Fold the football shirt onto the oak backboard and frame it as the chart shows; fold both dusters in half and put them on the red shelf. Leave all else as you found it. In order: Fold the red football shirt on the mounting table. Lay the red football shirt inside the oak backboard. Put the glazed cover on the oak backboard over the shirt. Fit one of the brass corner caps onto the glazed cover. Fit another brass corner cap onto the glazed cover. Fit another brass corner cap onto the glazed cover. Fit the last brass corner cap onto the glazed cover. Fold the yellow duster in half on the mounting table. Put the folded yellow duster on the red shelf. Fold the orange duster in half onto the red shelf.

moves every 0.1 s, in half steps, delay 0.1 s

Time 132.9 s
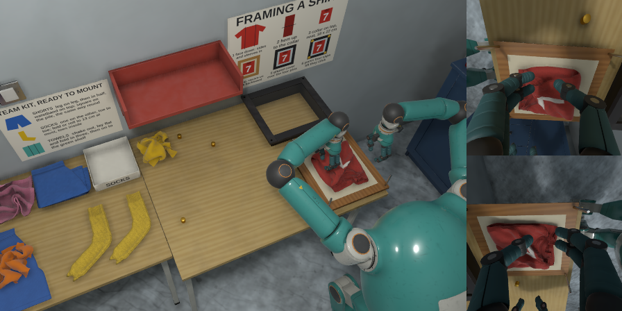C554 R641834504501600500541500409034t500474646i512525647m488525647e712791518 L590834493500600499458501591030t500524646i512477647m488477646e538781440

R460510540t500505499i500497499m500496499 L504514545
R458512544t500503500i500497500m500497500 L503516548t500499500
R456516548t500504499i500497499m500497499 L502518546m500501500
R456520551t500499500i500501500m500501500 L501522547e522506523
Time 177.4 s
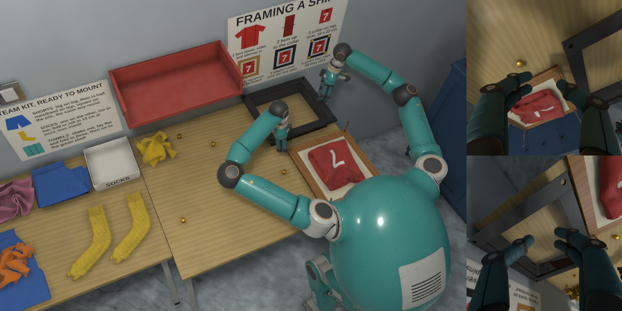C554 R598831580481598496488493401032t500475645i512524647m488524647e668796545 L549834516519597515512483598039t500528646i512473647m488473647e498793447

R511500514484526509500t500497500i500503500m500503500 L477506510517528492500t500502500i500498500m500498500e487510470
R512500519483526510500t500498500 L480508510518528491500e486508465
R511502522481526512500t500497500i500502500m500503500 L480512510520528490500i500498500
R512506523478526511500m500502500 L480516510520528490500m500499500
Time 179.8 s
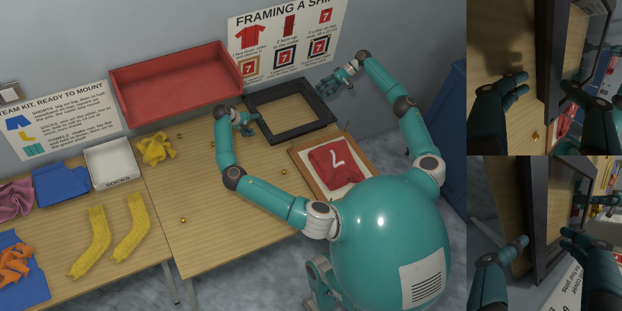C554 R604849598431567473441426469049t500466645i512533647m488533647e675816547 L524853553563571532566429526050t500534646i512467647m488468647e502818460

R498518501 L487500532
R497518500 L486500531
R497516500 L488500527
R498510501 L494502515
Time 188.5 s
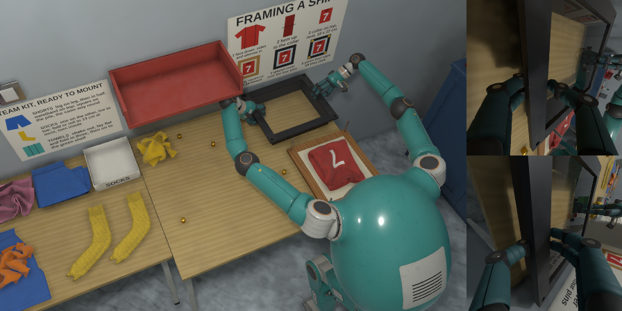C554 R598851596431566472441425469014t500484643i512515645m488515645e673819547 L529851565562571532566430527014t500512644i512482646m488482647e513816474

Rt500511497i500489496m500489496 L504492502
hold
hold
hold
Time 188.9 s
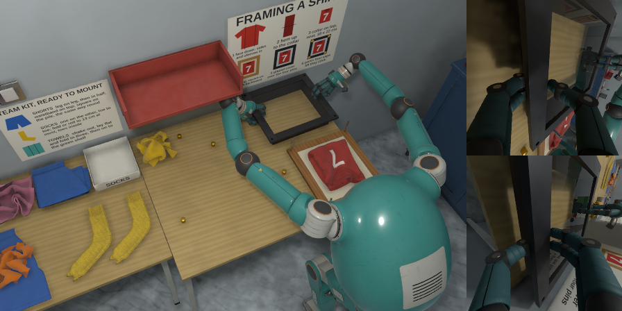C554 R598851596431566472441425470014t500483643i512515645m488514645e673819547 L530851565562571532566430527013t500512644i512482646m488482647e514816474

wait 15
R502500499 L512492503
R509498498 L520492503
R516498498 L525490504
R517498500 L528490504
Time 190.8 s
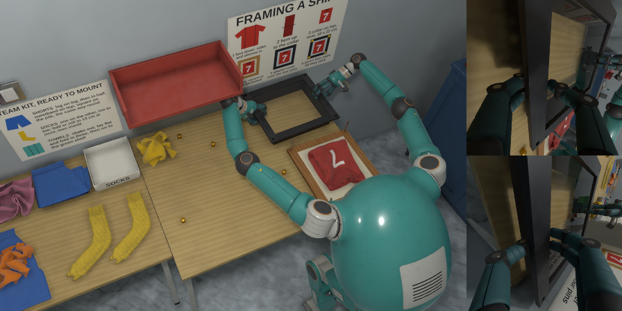C554 R599851597431566472441425469014t500483643i512515645m488514645e675819547 L531851565562572532567430527013t500512644i512482646m488482646e513816474

R518498501 L528490504
R518498501 L528490504
R521496502 L529488506
R524494502 L529488506
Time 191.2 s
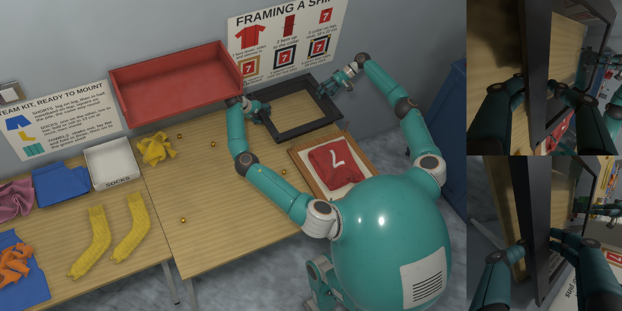C554 R604851597431566472441425470014t500483644i512515645m488514645e678819547 L536851566562572532567430527013t500512644i512482646m488482646e513816474

R525494504 L531486504
R526494505502500499500 L532486506
R530492507 L532484509
R534492509 L534482509
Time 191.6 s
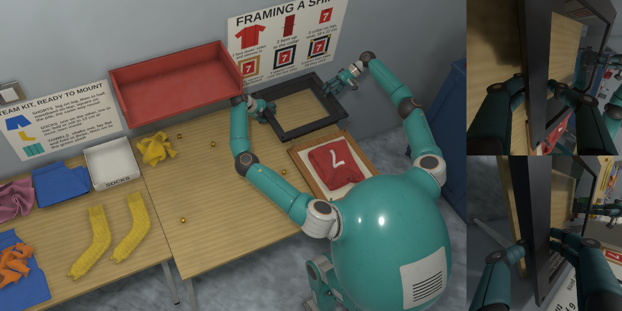C554 R610850598431566472441425469014t500483644i512515645m488514645e682819547 L541850567562571532566430527013t500512644i512482646m488482646e513816474

R538488511 L534478509
R541482514 L534478509
R540478513 L530474507i500515494m500513496
R534476509 L525472504
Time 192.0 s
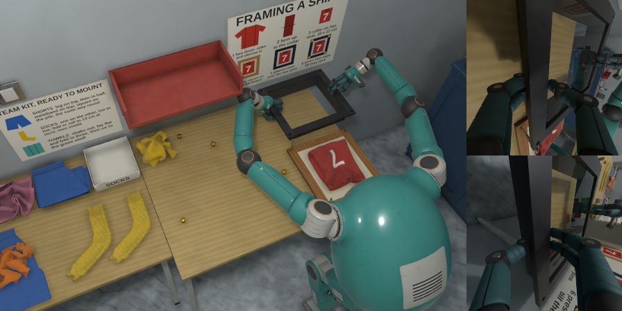C554 R618847600430566472441425469014t500483644i512515645m488514645e684817547 L549846569563571532566430526013t500513644i512483646m488483646e515815476

R530468500 L523466498
R524462489 L526462491
R518458481 L525454486
R512454479 L524452485
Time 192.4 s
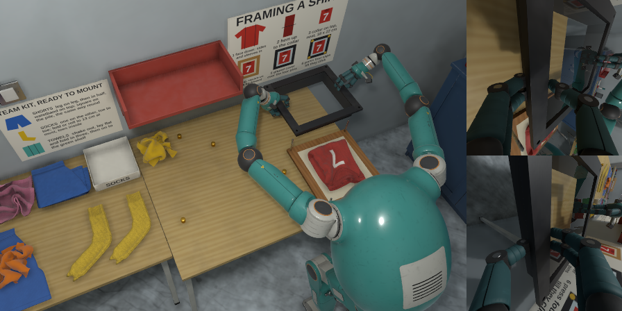C554 R624841600430566472441425469014t500483644i512515645m488515645e688814547 L555840569563571532566430526013t500513645i512483646m488484646e516812476

R504452479 L520450487
R500450483 L514446489
R500456480 L512452483
R504472472 L515468476
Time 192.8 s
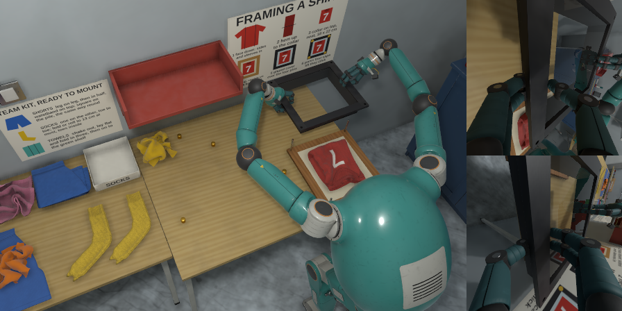C554 R627831597430566473441425470014t500483644i512515645m488514645e694811546 L558830566562571533566430526013t500513644i512483646m488483646e514807475

R507484462 L516480468
R508488454 L517484460
R509490448 L518486451
R509492446 L518488451
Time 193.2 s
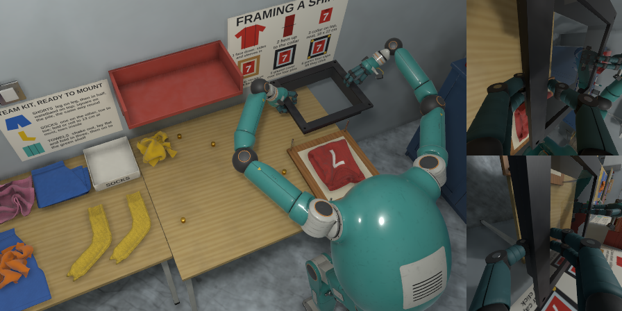C554 R629826590430566473441425469014t500483644i512515645m488514645e702811544 L561825559563571532566430526013t500513644i512483646m488483646e510805470

R509496448 L516492455
R506498455 L514496459
R503500458 L511498462
R501500459 L511496464
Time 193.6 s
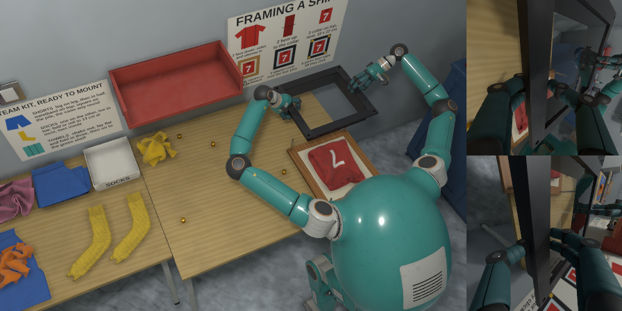C554 R631825580430566473441425469014t500483644i512515645m488514645e713812540 L564824549563571532566430526013t500513644i512483646m488483646e504805462

R501500462 L510496467
R501500464 L509496468
R499500468 L508498471
R497500470 L505498474
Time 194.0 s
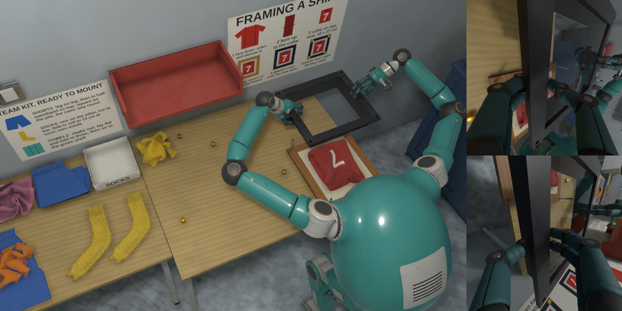C554 R632825572430566473441425469014t500483644i512515645m488514645e719812536 L565824541563571532566430526013t500513644i512483646m488483646e501805457

R497502470 L505498476
R498500471 L505496476
R498500474 L506496478
R496500475 L504496479
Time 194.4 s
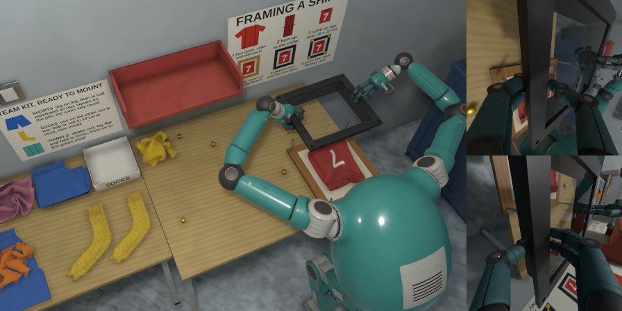C554 R633825567430566473441425469014t500483644i512515645m488514645e723811534 L565824536563571532566429526013t500513644i512483646m488483646e499805452

R496500475 L503498480
R498500477 L504498482
R497500482m500488495 L503498488
L504496495
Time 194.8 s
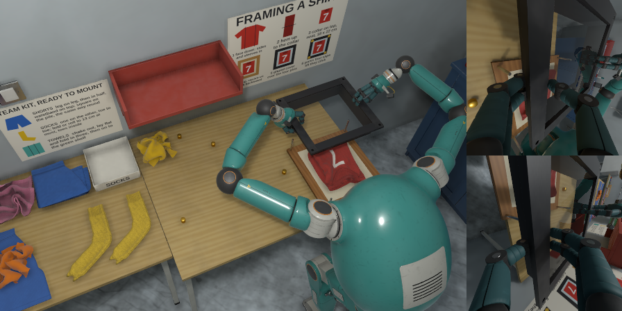C554 R633825562430566473441425469014t500483644i512515645m488514645e726810532 L566824531563571532566430526013t500513644i512483646m488483646e497804448

Lt500487494m500512496
R496500498
hold
B498497501
B492491504
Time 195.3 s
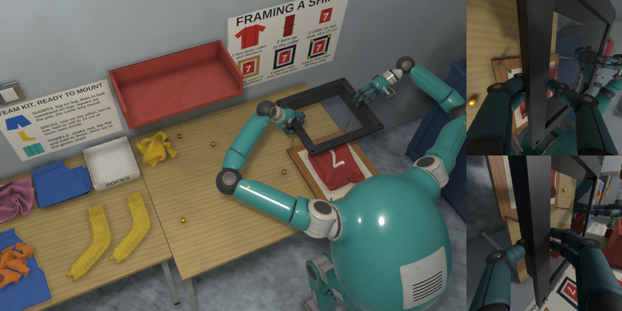C554 R633825561430566473441425469014t500483644i512515645m488514645e727810531 L566824530563571532566429526013t500513644i512483646m488483646e497804448

B486484507
B480477509
B475472511
B473468513
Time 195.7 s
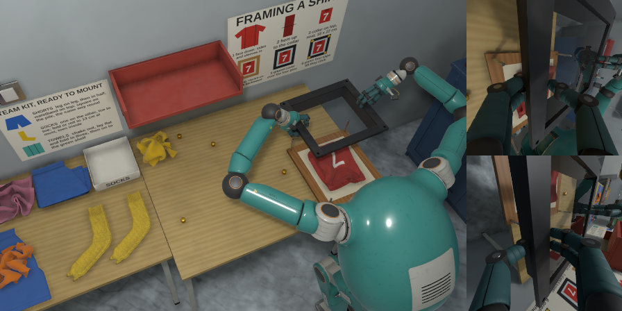C554 R638825559431566471442425468014t500483644i512515645m488514645e733810531 L571824527562571533565429527013t500513644i512483646m488483646e504804443

B472467514
B473469513
B476472512
B480477510
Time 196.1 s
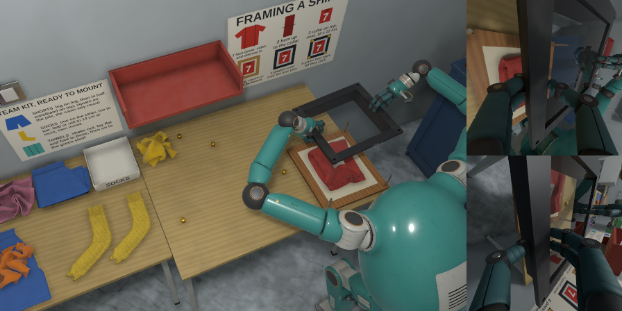C554 R651825554432566469443425466014t500483644i512515645m488514645e746810529 L585824519561571536564430530013t500513644i512483646m488483646e521804433

B485483507
B492491504
L500498503502500499500 B498497502
B500498502
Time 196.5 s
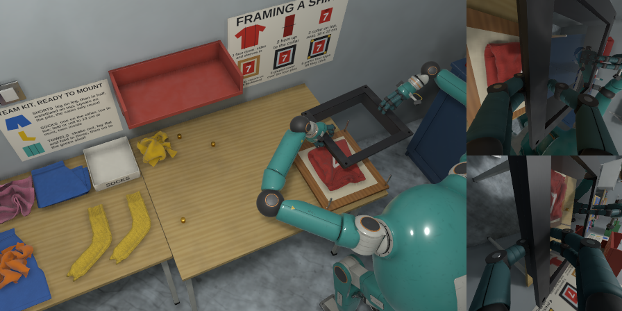C554 R658825551433566467444425464014t500483644i512515645m488514645e753810529 L593824515560571537564430531013t500513644i512483646m488483646e531804427

B500496505
B500492509
B500489513
B499486516
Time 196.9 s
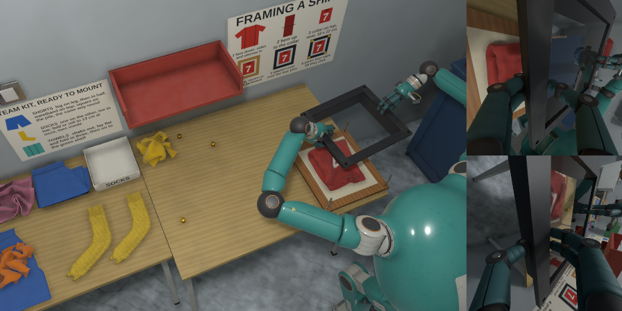C554 R656825552433566466444425463014t500483644i512515645m488514645e753810531 L593824515559571538563430532013t500513644i512483646m488483646e532804426

B499483519
B499481522
B500479524
B500476527
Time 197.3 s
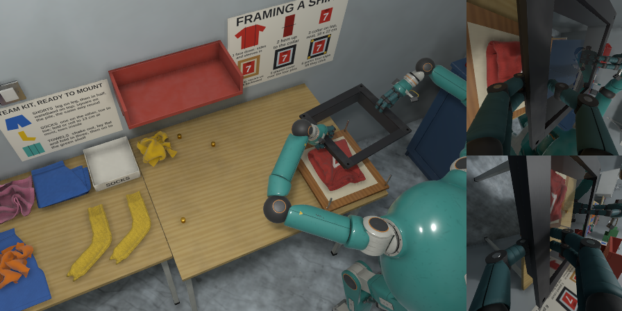C554 R655825554435566462447425460014t500483644i512515645m488514645e752810539 L593824513557571542561430536013t500513644i512483646m488483646e538804421

B500474530
B499472532
B499470534
B500468536
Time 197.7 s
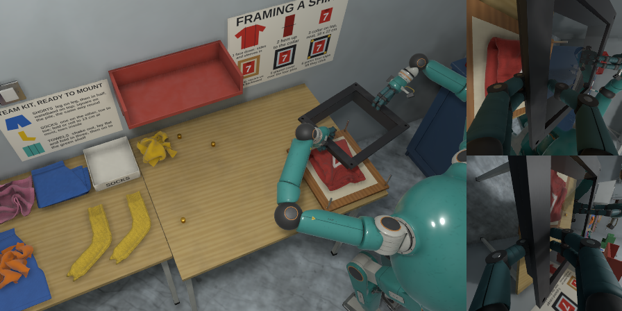C554 R651825557439566457450425456014t500483644i512515645m488514645e750810551 L594824511553571547558430541013t500513644i512483646m488483646e547804415

B500467539
B500466540
B500464542
B500463542
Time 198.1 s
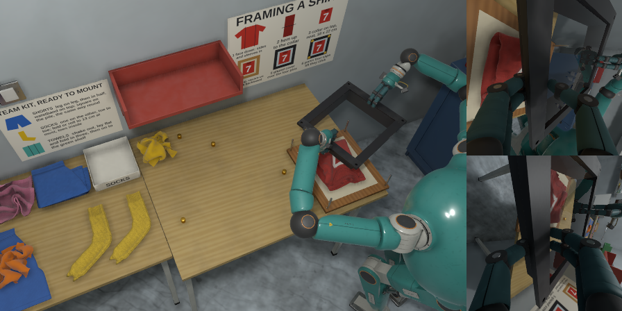C554 R647825561445566450456425450014t500483644i512515645m488514645e745810567 L595824509547571552553430548013t500513644i512483646m488483646e560804407

B500462543
B500461545
B500461546
B500461545
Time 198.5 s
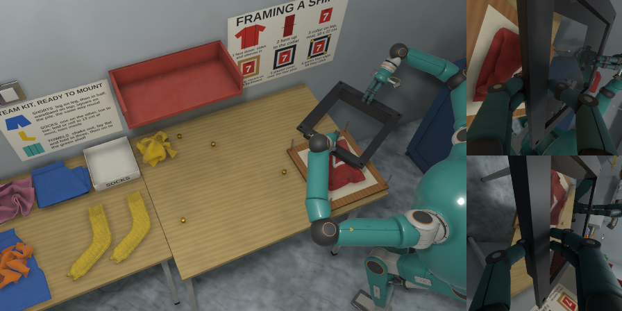C554 R641825565452566443463425445014t500483644i512515645m488514645e738810584 L597824506540571558546429554013t500513644i512483646m488483646e575804401

B500461545
B500461545
B500461545
B500461544
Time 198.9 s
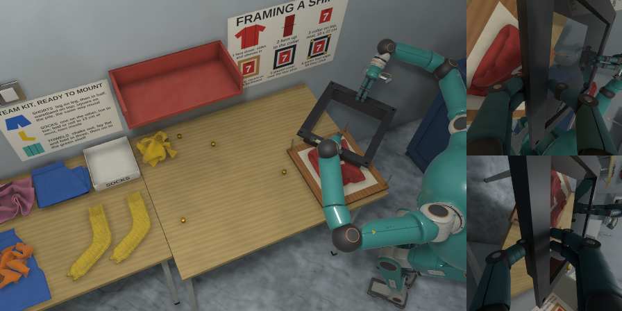C554 R635825568460566437471425440014t500483644i512515645m488514645e728810600 L599824504531571563538430560013t500513644i512483646m488483646e592804396

B499462543
B499464542
B500465541
B500466540
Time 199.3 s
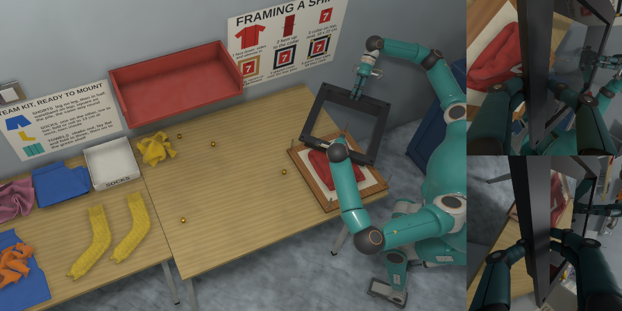C554 R628825571469566432479425437014t500483644i512515645m488514645e717810614 L601824502523571567530430565013t500513644i512483646m488483646e609804394

B500467538
B500469536
B500471533
R498502494 B499473531
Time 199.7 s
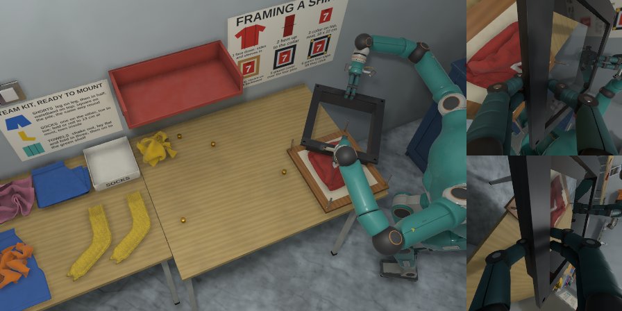C554 R622825572477566429487425435014t500483644i512515645m488514645e705810625 L603824500515571569522430568013t500513644i512483646m488483646e624804394

B499475529
B500477526
B500480523
B500482520
